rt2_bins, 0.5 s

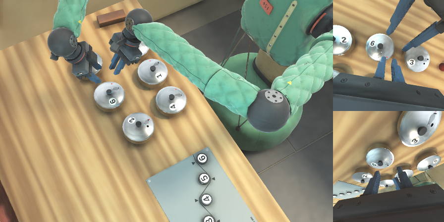R 822 -179 132, -36 24 -90, -57 -82 1, 44. L 759 -167 121, 48 -1 -88, 0 -100 1, 16. Camera 1205 551 1470, -32 -32 -89, -79 62 6

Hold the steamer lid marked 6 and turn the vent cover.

0 129 155 109 130 130 175 153 127 144 110 133 137 168 218
